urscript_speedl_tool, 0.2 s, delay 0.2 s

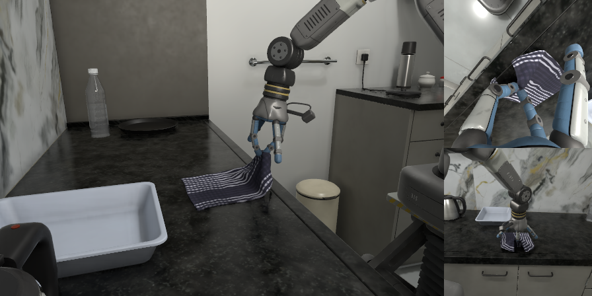R 94 230 756, -21 98 -5, -94 -22 -24, 1, tips 0 -9 123, 90 0 114, 0 6 125, -90 0 114. Camera 1134, 0 28 96, 100 1 0

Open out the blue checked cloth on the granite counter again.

speedl(in_tool([0.012, 0.167, 0.009, 0.00, 0.00, 0.00]), a=5)
rq_move(255)
set_thumb([0.000, 0.000, 0.000])
set_index([-0.012, 0.000, 0.007])
set_middle([0.000, 0.000, 0.000])
set_ring([0.005, 0.000, 0.004])
